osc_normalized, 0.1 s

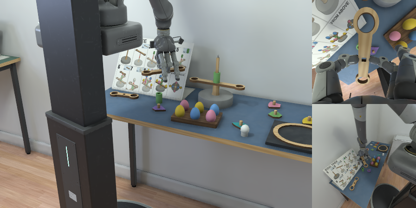R 459 73 167, 0 0 -100, -48 -88 0, 25, tips 0 -25 157, 30 95 176, 0 23 159, -30 95 176. Base. Camera -738 -926 668, 69 61 -39, 66 -75 -1

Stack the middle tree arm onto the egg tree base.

[0.086, -0.093, 0.073, 0.000, 0.000, 0.135, 0.86, 0.000, 0.000, 0.000, 0.000, 0.000, 0.000, 0.000, 0.000, 0.000, 0.000, 0.000, 0.000, 0.000, 0.000, 0.000]
